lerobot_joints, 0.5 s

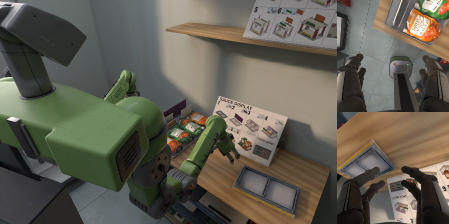R joints 14 6 35 73 130 113 81, 590 -384 158, 29 -30 -91, 71 71 -1, 48, tips 18 -36 147, 18 27 147, -18 27 147, -18 -27 147. L joints -3 21 68 20 127 139 -140, 612 172 255, 0 0 -100, 0 -100 0, 126, tips 18 74 147, 18 -74 147, -18 -74 147, -18 74 147. Torso joints 804. Base. Camera -220 -410 931, 77 34 -54, 37 -93 -5
{"right_j1.pos": 14.3, "right_j2.pos": 5.8, "right_j3.pos": 34.6, "right_j4.pos": 73.4, "right_j5.pos": 130.5, "right_j6.pos": 112.6, "right_j7.pos": 81.0, "right_grip.pos": 38, "right_thumb_x.pos": 18.4, "right_thumb_y.pos": -36.4, "right_thumb_z.pos": 146.8, "right_index_x.pos": 18.4, "right_index_y.pos": 27.3, "right_index_z.pos": 146.9, "right_middle_x.pos": -18.4, "right_middle_y.pos": 27.3, "right_middle_z.pos": 146.9, "right_ring_x.pos": -18.4, "right_ring_y.pos": -27.3, "right_ring_z.pos": 146.9, "left_j1.pos": -2.7, "left_j2.pos": 20.7, "left_j3.pos": 68.3, "left_j4.pos": 19.5, "left_j5.pos": 126.8, "left_j6.pos": 138.9, "left_j7.pos": -140.5, "left_grip.pos": 100, "left_thumb_x.pos": 18.4, "left_thumb_y.pos": 74.0, "left_thumb_z.pos": 146.6, "left_index_x.pos": 18.4, "left_index_y.pos": -74.1, "left_index_z.pos": 146.5, "left_middle_x.pos": -18.4, "left_middle_y.pos": -74.1, "left_middle_z.pos": 146.5, "left_ring_x.pos": -18.4, "left_ring_y.pos": 74.1, "left_ring_z.pos": 146.5, "t1.pos": 804.2, "forward.pos": 0.0, "left.pos": 0.0, "turn_left.pos": 0.0}

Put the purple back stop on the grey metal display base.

{"right_j1.pos": 14.3, "right_j2.pos": 5.4, "right_j3.pos": 34.7, "right_j4.pos": 73.7, "right_j5.pos": 130.7, "right_j6.pos": 112.2, "right_j7.pos": 81.1, "right_grip.pos": 18, "right_thumb_x.pos": 18.4, "right_thumb_y.pos": -24.7, "right_thumb_z.pos": 146.6, "right_index_x.pos": 18.4, "right_index_y.pos": 21.6, "right_index_z.pos": 146.5, "right_middle_x.pos": -18.4, "right_middle_y.pos": 21.6, "right_middle_z.pos": 146.5, "right_ring_x.pos": -18.4, "right_ring_y.pos": -21.6, "right_ring_z.pos": 146.5, "left_j1.pos": -2.7, "left_j2.pos": 20.8, "left_j3.pos": 68.1, "left_j4.pos": 19.5, "left_j5.pos": 126.8, "left_j6.pos": 138.9, "left_j7.pos": -140.5, "left_grip.pos": 100, "left_thumb_x.pos": 18.4, "left_thumb_y.pos": 74.0, "left_thumb_z.pos": 146.6, "left_index_x.pos": 18.4, "left_index_y.pos": -74.1, "left_index_z.pos": 146.5, "left_middle_x.pos": -18.4, "left_middle_y.pos": -74.1, "left_middle_z.pos": 146.5, "left_ring_x.pos": -18.4, "left_ring_y.pos": 74.1, "left_ring_z.pos": 146.5, "t1.pos": 804.2, "forward.pos": 0.0, "left.pos": 0.0, "turn_left.pos": 0.0}
